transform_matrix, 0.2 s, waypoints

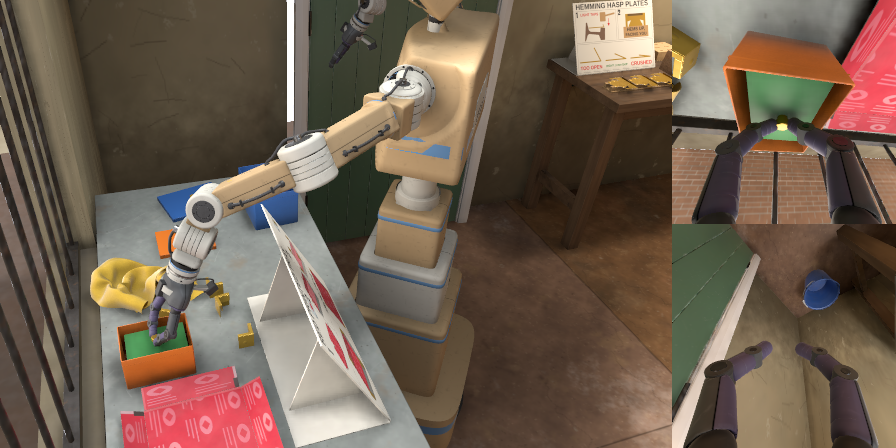R 396 -394 241, 48 0 -88, 4 100 2, 26, tips 0 -22 146, 0 21 147. L 373 756 85, 28 34 -90, -77 63 0, 9, tips 0 11 145, 0 -14 146. Base. Camera -209 1472 1018, 23 -77 -59, -95 -32 5
right matrix: -0.878 0.040 0.478 0.396 0.044 0.999 -0.002 -0.394 -0.478 0.020 -0.878 0.241; gripper: 0.026; thumb: 0.000 -0.022 0.146; index: 0.000 0.021 0.147
left matrix: -0.570 -0.774 0.275 0.373 -0.694 0.633 0.343 0.756 -0.440 0.005 -0.898 0.085; gripper: 0.009; thumb: 0.000 0.011 0.145; index: 0.000 -0.014 0.146
base: 0.000 0.000 0.000

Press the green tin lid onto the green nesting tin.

right matrix: -0.877 0.040 0.479 0.396 0.045 0.999 0.000 -0.394 -0.478 0.021 -0.878 0.241
left matrix: -0.570 -0.774 0.277 0.373 -0.694 0.633 0.343 0.756 -0.441 0.004 -0.898 0.082; gripper: 0.000; thumb: 0.000 -0.009 0.135; index: 0.000 0.017 0.129
